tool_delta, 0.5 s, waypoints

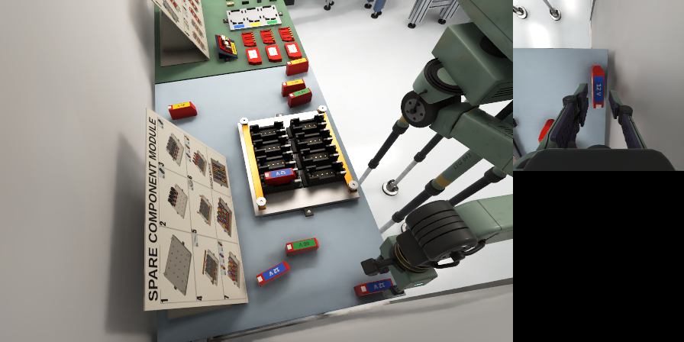R 270 645 86, 2 99 -15, 18 -15 -97, 35. Base. Camera 1596, -1 87 49, 100 2 0

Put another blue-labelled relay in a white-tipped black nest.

R499498545499500501500
